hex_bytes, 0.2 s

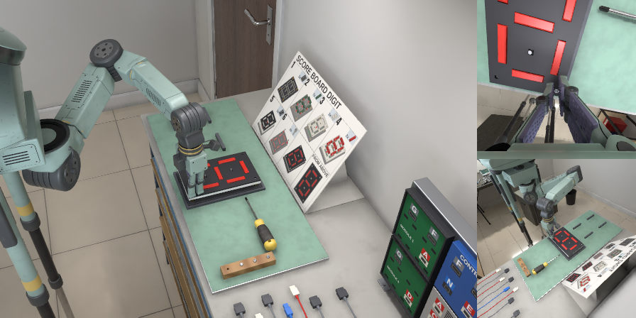R -122 1049 1033, 0 100 0, 54 0 -84, 8. Base. Camera 1115, 0 67 74, 100 0 0

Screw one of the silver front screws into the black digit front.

7F981C800805802D8DFFF800800800
